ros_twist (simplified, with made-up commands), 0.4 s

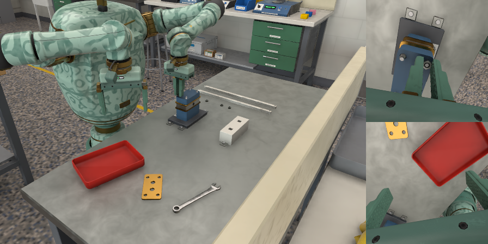R 454 -241 214, 1 0 -100, -67 -75 0, 110. L 393 84 128, -1 -1 -100, -100 -9 1, 12. Base. Camera 1075 -732 629, -54 67 -51, 78 63 0

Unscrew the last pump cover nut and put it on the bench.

right_twist: {linear: {x: 0.000, y: 0.000, z: 0.000}, angular: {x: 0.00, y: 0.00, z: 0.00}}
right_gripper: {position: 0.110}
left_twist: {linear: {x: 0.002, y: 0.000, z: 0.000}, angular: {x: 0.02, y: 0.00, z: 2.26}}
left_gripper: {position: 0.000}
cmd_vel: {linear: {x: 0.000, y: 0.000}, angular: {z: 0.000}}
